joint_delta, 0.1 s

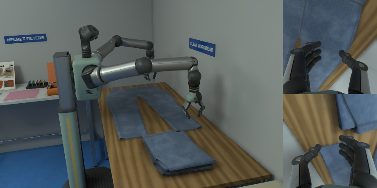R joints 111 39 -122 54 -85 24 -69, 636 -445 941, 0 0 -100, -99 17 0, 48, tips 0 -34 145, 23 32 147, 0 32 147, -23 32 147. L joints 123 42 -140 70 -73 32 -47, 608 454 942, 0 0 -100, 94 35 0, 48, tips 0 34 145, 23 -31 146, 0 -31 146, -23 -31 147. Torso joints 654. Base. Camera 55 -1767 1558, 19 93 -32, 98 -22 -5

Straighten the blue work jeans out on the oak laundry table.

R501502501503500499500500t500500500i500500500m500500500r500500500 L502501501504499498502499t500500500i500501500m500501500r500500500 B524543500
